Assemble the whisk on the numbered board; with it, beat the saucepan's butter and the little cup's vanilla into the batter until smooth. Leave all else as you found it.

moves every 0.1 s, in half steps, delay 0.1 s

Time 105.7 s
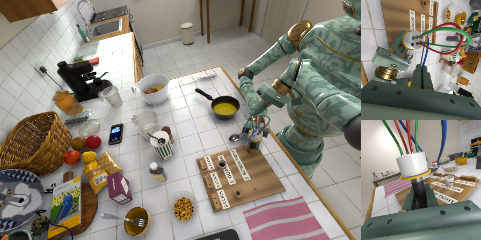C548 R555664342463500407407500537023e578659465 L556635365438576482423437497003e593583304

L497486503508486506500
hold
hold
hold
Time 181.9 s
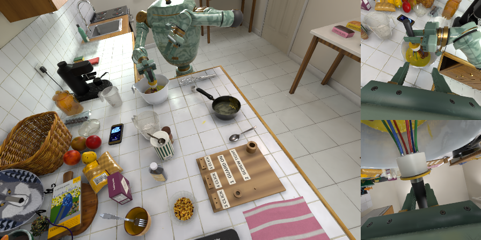C548 R439635451537534413592501539022e396647567 L463618483438573472458498591058e570592526

R555434545
R553422545
hold
hold
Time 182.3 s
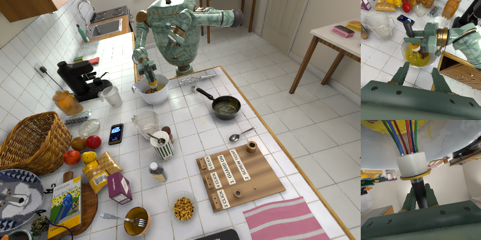C548 R439635451537534413592500539022e395647568 L463619483438573472458498591058e570592526

R555422545
hold
hold
R555418545
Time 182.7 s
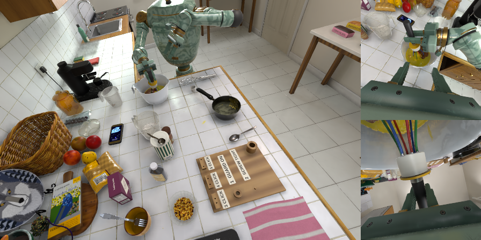C548 R439635451537534413592501539022e396647567 L463618483438573472458498591058e570592526

R556416547
R556416547
hold
hold
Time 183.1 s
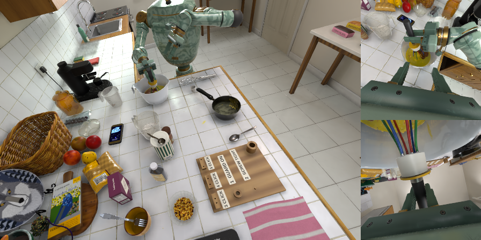C548 R439634451537534413592500539022e395647567 L462618483438573472458498591058e570592526

hold
R587428559484486497500
R607434574487486498500
R552444586495486504500
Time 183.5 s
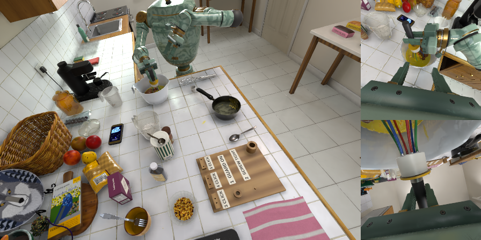C548 R445634454536535414592500539022e399649567 L462619483438573472458498591058e570592526

R471446577499486504500e456472496
R448426520488484496500
R480394458469484483500
R570382451459486478500
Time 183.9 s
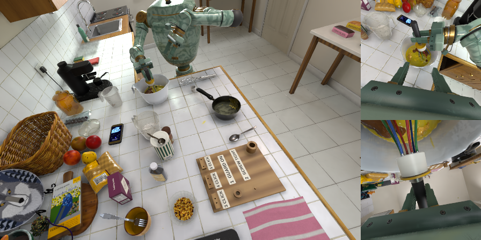C548 R431634450539537416591498541023e391645567 L462618484438573472458498591058e570592526

R655392490458488480500
R670416561470490493500
R637438625490490501500
R557444639503488503500
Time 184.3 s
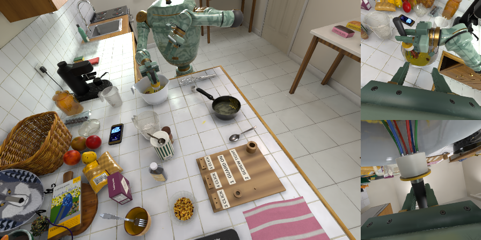C548 R448635450536532412592500538023e405649567 L463619483438573472458498591058e570592526

R465442611504486507500
R426426544492484503500
R446396470474484492500
R524378446461486484500
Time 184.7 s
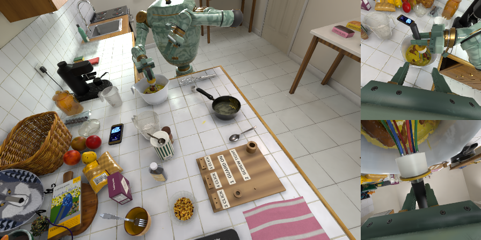C548 R432634452538538416591499540023e393647568 L462618484438573472457498591058e570592526

R623382471456488481500
R670404534465488489500
R652430601484490501500e571506491
R593444638499492503500
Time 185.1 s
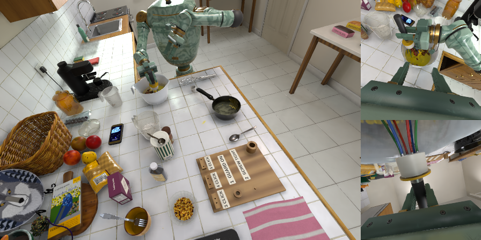C548 R447634447537531412592501539022e406649566 L463619483438573472458498591058e570592526

R499440623504490505500
R430432574498486507500
R425406498480484498500
R478378446463486485500
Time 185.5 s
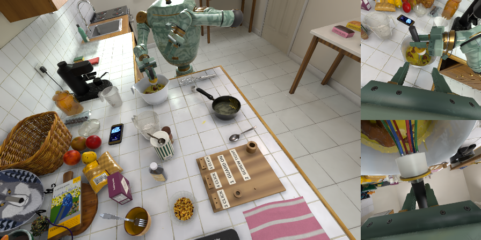C548 R433635455537540416592499540023e396650569 L462618484438573472458498591058e570592526

R578374455454488482500
R654390501458490487500
R657416572473490501500
R619436629492492503500
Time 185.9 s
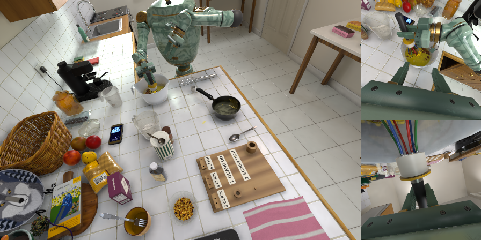C548 R445633445537529412592501539022e407648565 L463619483438573472457498590058e570592526

R530440633501490504500
R444438599503488508500e440482497
R418416525486486503500
R446384457467486490500
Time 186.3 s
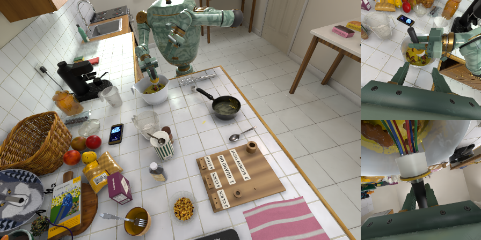C548 R435636457537540416592499540023e400653570 L462618484438573472458498591058e570592526

R530368444455488486500
R625376475453490484500
R659402542465492495500
R636430611486494503500
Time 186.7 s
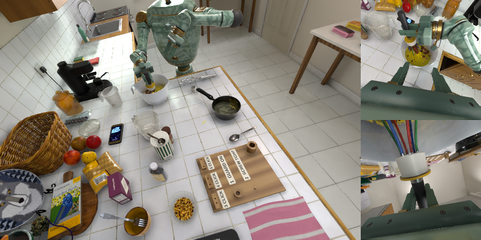C548 R443633443538528412592501540022e409648565 L463619483438573472457498590058e569592526

R565438637499492504500
R471438615503490508500
R413426555493488504500e427460478
R421394478474488498500
